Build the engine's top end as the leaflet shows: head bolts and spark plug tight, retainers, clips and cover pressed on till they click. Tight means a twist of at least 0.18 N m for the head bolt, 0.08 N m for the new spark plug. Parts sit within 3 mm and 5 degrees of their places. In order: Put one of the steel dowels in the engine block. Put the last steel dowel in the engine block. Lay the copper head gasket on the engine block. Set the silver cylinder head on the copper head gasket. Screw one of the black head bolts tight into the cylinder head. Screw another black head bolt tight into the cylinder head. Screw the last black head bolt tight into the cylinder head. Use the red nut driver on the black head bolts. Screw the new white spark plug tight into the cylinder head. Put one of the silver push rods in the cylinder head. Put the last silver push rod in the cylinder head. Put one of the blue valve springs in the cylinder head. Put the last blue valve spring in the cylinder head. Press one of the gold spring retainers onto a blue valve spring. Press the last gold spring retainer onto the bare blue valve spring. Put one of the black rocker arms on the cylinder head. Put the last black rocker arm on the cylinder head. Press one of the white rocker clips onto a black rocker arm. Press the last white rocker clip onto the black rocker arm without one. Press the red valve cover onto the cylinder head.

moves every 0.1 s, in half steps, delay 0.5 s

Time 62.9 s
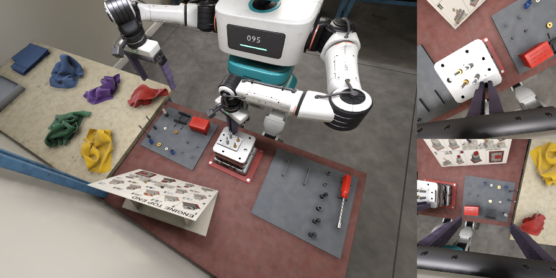C561 R435631384500600500413500549128e410595448 L503679352500600500439500579009e570606318

L500498500500406500500
L500492500500386500500
L500490500500382500500
L499492498500382500500e501484502
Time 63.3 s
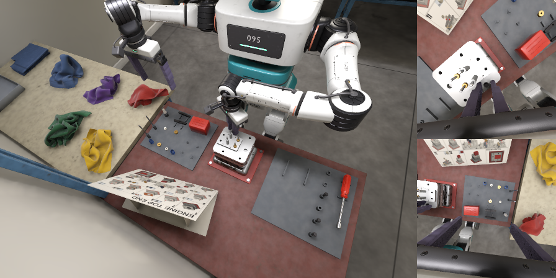C561 R435631384500600500413500549128e410595448 L503679352500600500448500586016e570607318

L500496500500382500500e500482503
L500498500500382500500
L502500499500382500500
L500500497500382500500e501488502
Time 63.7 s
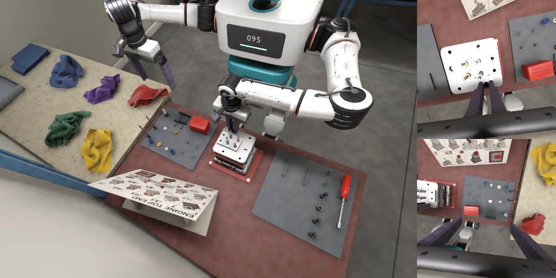C561 R435631384500600500413500549128e410595448 L503679352500600500410500543015e570605319

L500500497500382500500
L500500500500382500500
L501500502500382500500e500486503
L500500500500382500500
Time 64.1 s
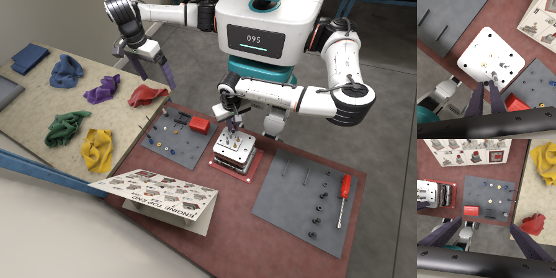C561 R435631384500600500413500549128e410595448 L503677352500600500416500446015e570602319

L499502498500382500500e500484503
L500504500500382500500
L500506500500384500500
L500508500501384502500e498490504
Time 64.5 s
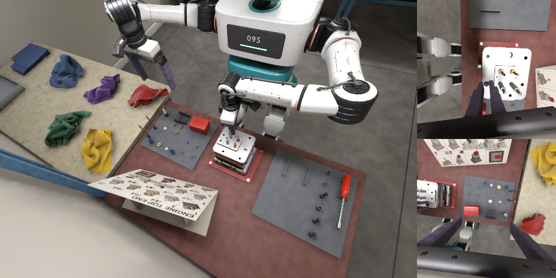C561 R435631384500600500413500549128e410595448 L503678352500600500490500400014e570599320

L500508500501388502500e501482504
L501504502500416500500
L500500500500448500485
L500500500500474500500
